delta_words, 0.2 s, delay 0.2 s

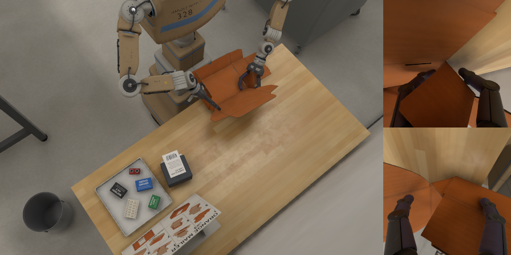R 124 1521 708, 51 86 -1, -59 36 72, 126, tips 0 -74 146, 0 75 146. L 327 1594 805, -35 62 -70, 82 -15 -55, 41, tips 0 30 146, 0 -28 145. Base. Camera 1613, 2 94 35, 100 -3 0

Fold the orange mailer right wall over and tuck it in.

R right 9 near 9 tipaway 0 close 9t500500500i500493503 L down 12 away 3 tipaway 1 ccw 2 open 26t500500500i500475503 B500500500
